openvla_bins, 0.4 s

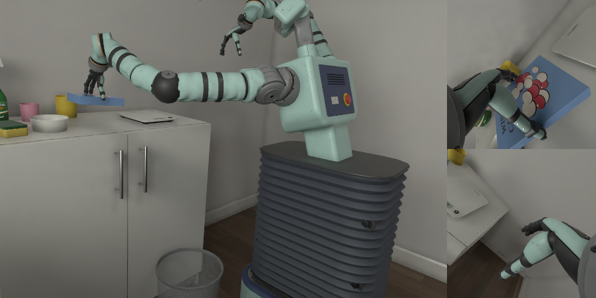R 30 -400 1353, -7 97 25, -73 -22 64, 81, tips 13 -10 103, 18 89 104, 3 90 105. L -452 -184 1151, -8 97 24, 69 23 -68, 81, tips 13 20 98, 18 -99 98, 3 -98 100. Camera 1039, 7 -97 -25

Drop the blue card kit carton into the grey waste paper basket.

128 128 128 128 128 128 255 128 128 128 128 128 128 128 128 128 183 143 78 128 135 129 255 128 128 128 128 128 128 128 128 128
